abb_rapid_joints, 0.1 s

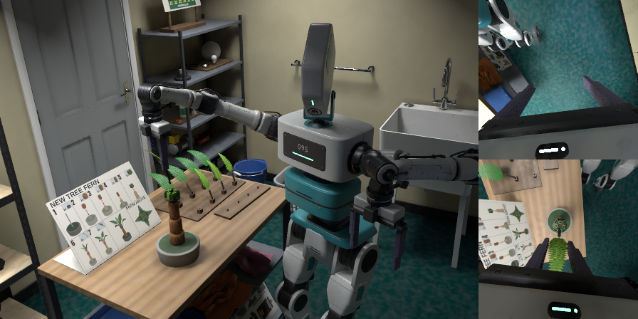R joints 120 28 -101 48 108 -112 17, 558 -293 402, -3 -1 -100, -5 100 0, 48. L joints 25 106 -8 119 111 -98 26, 308 430 287, 0 0 -100, 0 100 0, 128. Torso joints 390. Base. Camera 1244 1037 1069, -56 -72 -41, -78 63 -4
T_ROB_R: MoveAbsJ [120.0,28.2,-101.0,47.9,107.8,-111.9,17.4], vmax, fine, tool0;
T_ROB_R: g_MoveTo 47.7;
T_ROB_L: MoveAbsJ [25.1,105.8,-8.1,118.8,111.2,-98.1,25.8], vmax, fine, tool0;
T_ROB_L: g_MoveTo 128.0;
Set_torso [390.0];
Set_base [0.0,0.0,0.0];

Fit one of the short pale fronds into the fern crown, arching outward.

T_ROB_R: MoveAbsJ [118.7,27.7,-100.7,47.7,107.0,-110.3,15.4], vmax, fine, tool0;
T_ROB_R: g_MoveTo 37.4;
T_ROB_L: MoveAbsJ [25.1,105.8,-8.1,118.7,111.2,-98.1,25.7], vmax, fine, tool0;
Set_base [-0.1,0.0,0.0];
